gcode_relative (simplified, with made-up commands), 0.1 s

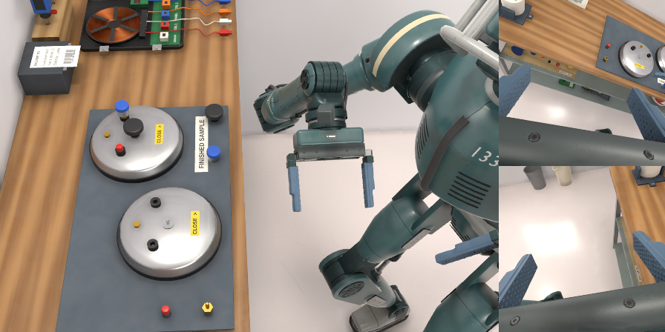R 342 -16 283, 32 80 -51, 94 -34 5, 110. L 346 261 434, 66 -34 -67, -32 -93 17, 110. Base. Camera 710 435 1123, -26 -55 -80, -90 43 0

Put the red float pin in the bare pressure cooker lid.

T1 G91 G1 X13.5 Y-1.8 Z-3.6 A-0.9 B1.5 C-1.5 S70.0
